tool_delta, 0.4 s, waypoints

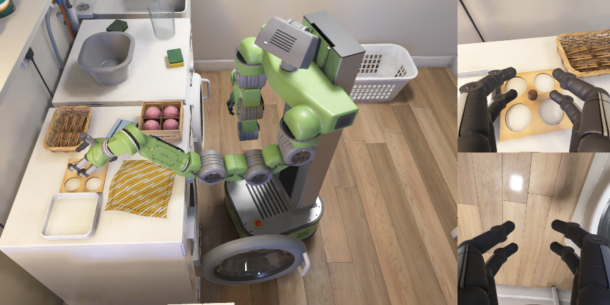R 55 1485 1443, -1 100 3, -98 0 -20, 50, tips 18 -33 146, 18 33 147, -18 33 147, -18 -33 146. L -491 972 712, -81 57 12, 14 0 99, 50, tips 18 33 147, 18 -32 147, -18 -33 147, -18 33 147. Base. Camera 1914, 0 79 61, 100 0 0

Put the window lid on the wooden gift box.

R500500500500500500501t500500500i500500500m500500500r500499501 L476499532500500500488t500493500i500508500m500507500r500493500
